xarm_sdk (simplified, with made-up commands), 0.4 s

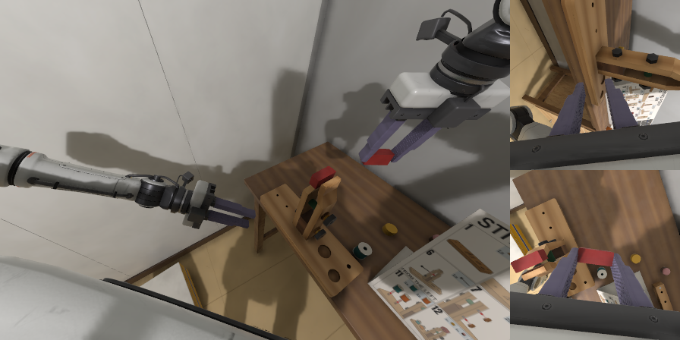R 487 -167 311, 19 5 -98, 25 -97 0, 53. L 371 103 102, 19 -88 -44, 35 -36 86, 33. Base. Head 15 47. Camera 147 21 562, 66 18 -73, 26 -97 0
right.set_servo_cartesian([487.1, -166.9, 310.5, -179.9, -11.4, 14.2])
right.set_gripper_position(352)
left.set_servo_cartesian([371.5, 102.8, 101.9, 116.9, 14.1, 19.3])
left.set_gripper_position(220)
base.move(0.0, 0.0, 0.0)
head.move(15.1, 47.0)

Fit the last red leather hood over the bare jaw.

right.set_servo_cartesian([434.2, -77.5, 317.3, -180.0, -14.3, 42.0])
right.set_gripper_position(286)
left.set_servo_cartesian([371.6, 103.0, 101.7, 116.9, 14.1, 19.3])
head.move(15.0, 47.0)
